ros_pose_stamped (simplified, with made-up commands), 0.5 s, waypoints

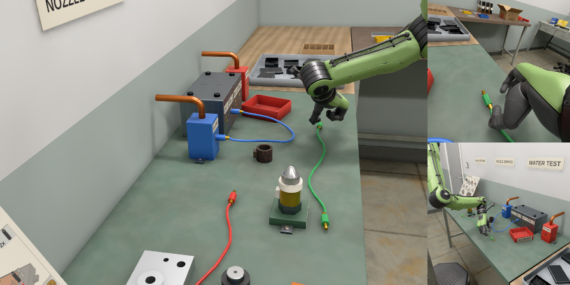R 211 -480 895, 14 -33 -93, -88 -47 3, 18, tips 17 24 107, 17 70 107, 6 44 75, -10 40 66. Base. Camera 493 664 1417, 3 -89 -45, -100 -1 -5
pose: {position: {x: 0.2109, y: -0.4802, z: 0.8948}, orientation: {x: 0.843, y: -0.505, z: 0.150, w: 0.107}}
gripper: {position: 0.0179}
thumb: {thumb_x: 0.0173, thumb_y: 0.0239, thumb_z: 0.1065}
index: {index_x: 0.0169, index_y: 0.0700, index_z: 0.1074}
middle: {middle_x: 0.0059, middle_y: 0.0437, middle_z: 0.0745}
ring: {ring_x: -0.0098, ring_y: 0.0401, ring_z: 0.0661}
base: {forward: 0.0000, left: 0.0000, turn_left: 0.000}

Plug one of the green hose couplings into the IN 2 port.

pose: {position: {x: 0.2190, y: -0.4918, z: 0.8590}, orientation: {x: 0.842, y: -0.510, z: 0.155, w: 0.087}}
gripper: {position: 0.0181}
thumb: {thumb_x: 0.0172, thumb_y: 0.0237, thumb_z: 0.1065}
index: {index_x: 0.0170, index_y: 0.0699, index_z: 0.1074}
middle: {middle_x: 0.0059, middle_y: 0.0437, middle_z: 0.0746}
ring: {ring_x: -0.0098, ring_y: 0.0401, ring_z: 0.0655}
base: {forward: 0.0001, left: 0.0000, turn_left: 0.000}
